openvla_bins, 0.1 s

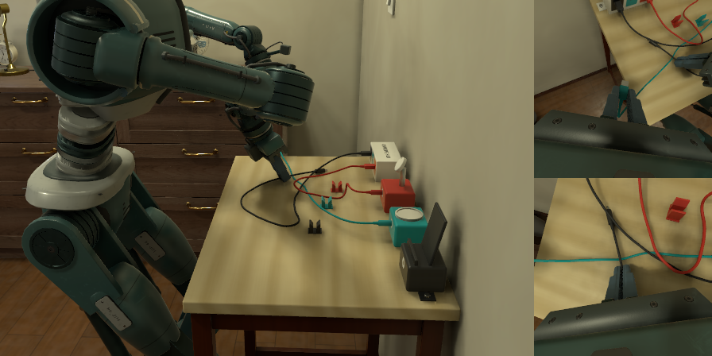R 38 -7 1288, 43 75 50, 41 33 -85, 3. L 36 -174 1445, 41 91 2, -63 30 -71, 15. Base. Camera 496, -2 -93 -38

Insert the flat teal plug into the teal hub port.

121 128 124 128 128 128 0 128 128 128 128 128 128 0 128 128 128
